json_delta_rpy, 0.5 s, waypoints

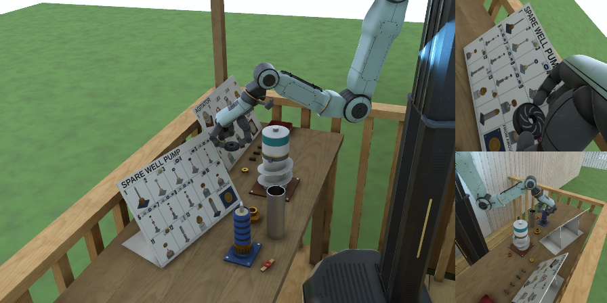R 579 155 270, 0 0 -100, 98 21 0, 29, tips 21 23 131, 22 87 131, 8 54 76, -13 52 68. Base. Camera 474 1443 994, 8 -86 -50, -100 -7 -4

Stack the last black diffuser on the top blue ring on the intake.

{"arm": {"position": {"x": -33.3, "y": 189.1, "z": -18.7}, "rotation": {"roll": -0.3, "pitch": 0.1, "yaw": -11.6}, "grip": 0.12, "thumb": {"thumb_x": 0.2, "thumb_y": 7.9, "thumb_z": -1.7}, "index": {"index_x": 1.1, "index_y": -8.1, "index_z": -2.4}, "middle": {"middle_x": 0.0, "middle_y": -0.8, "middle_z": 0.5}, "ring": {"ring_x": 0.0, "ring_y": 0.1, "ring_z": 0.0}}}
